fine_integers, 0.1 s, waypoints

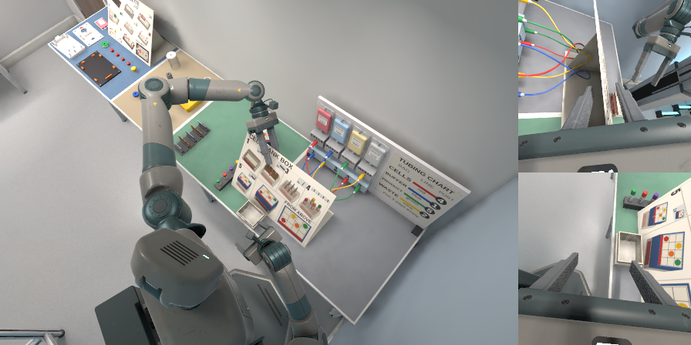R 251 183 963, -10 62 -77, 97 23 5, 104. L 470 354 1081, -18 -74 -65, -83 -24 50, 45. Camera 190 -171 2148, 17 42 -89, 85 -52 -8
25066,18308,96275,-15788,-20253,-6185,10434,46961,35421,108074,19644,-11855,3245,4515

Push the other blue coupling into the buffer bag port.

25099,18259,96196,-15765,-20266,-6127,10434,46998,35398,108062,19622,-11788,3389,4515
